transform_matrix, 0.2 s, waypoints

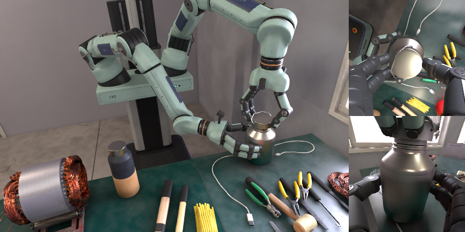R 716 328 75, 59 80 -12, 81 -59 0, 90, tips 0 -57 177, 15 55 178, -15 54 178. L 727 336 174, -4 -1 -100, 86 52 -4, 57, tips 0 40 176, 15 -40 178, -15 -39 178. Camera 1306 -52 576, -86 14 -49, 21 97 -9
right matrix: 0.074 0.806 0.587 0.716 0.094 -0.592 0.801 0.328 0.993 -0.004 -0.120 0.075; gripper: 0.090; thumb: 0.000 -0.057 0.177; index: 0.015 0.055 0.178; middle: -0.015 0.054 0.178
left matrix: -0.515 0.856 -0.042 0.727 0.857 0.516 -0.005 0.336 0.017 -0.038 -0.999 0.174; gripper: 0.057; thumb: 0.000 0.040 0.176; index: 0.015 -0.040 0.178; middle: -0.015 -0.039 0.178

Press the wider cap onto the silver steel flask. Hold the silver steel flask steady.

right matrix: 0.070 0.806 0.588 0.716 0.097 -0.592 0.800 0.328 0.993 0.001 -0.119 0.075; gripper: 0.075; thumb: 0.000 -0.025 0.172; index: 0.015 0.028 0.175; middle: -0.015 0.026 0.174
left matrix: -0.515 0.856 -0.046 0.727 0.857 0.515 0.012 0.335 0.034 -0.034 -0.999 0.173; gripper: 0.042; thumb: 0.000 0.010 0.167; index: 0.015 -0.015 0.172; middle: -0.015 -0.015 0.172
